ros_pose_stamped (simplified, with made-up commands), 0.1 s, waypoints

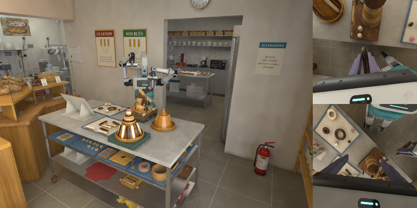R 417 -144 466, 0 0 -100, 0 100 0, 128. L 383 101 297, 16 -6 -99, -35 -94 0, 24. Base. Camera 2747 -6 891, -95 6 -32, 7 100 1
right_pose: {position: {x: 0.4166, y: -0.1437, z: 0.4663}, orientation: {x: 0.000, y: -1.000, z: 0.001, w: 0.001}}
right_gripper: {position: 0.1280}
left_pose: {position: {x: 0.3832, y: 0.1008, z: 0.2972}, orientation: {x: 0.981, y: -0.175, z: 0.085, w: 0.017}}
left_gripper: {position: 0.0241}
base: {forward: 0.0000, left: 0.0000, turn_left: 0.000}

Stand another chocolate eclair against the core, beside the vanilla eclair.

right_pose: {position: {x: 0.4163, y: -0.1445, z: 0.4664}, orientation: {x: 0.000, y: -1.000, z: 0.000, w: 0.000}}
left_pose: {position: {x: 0.3829, y: 0.1002, z: 0.2975}, orientation: {x: 0.981, y: -0.175, z: 0.088, w: 0.015}}
left_gripper: {position: 0.0207}
base: {forward: 0.0042, left: 0.0011, turn_left: 0.085}
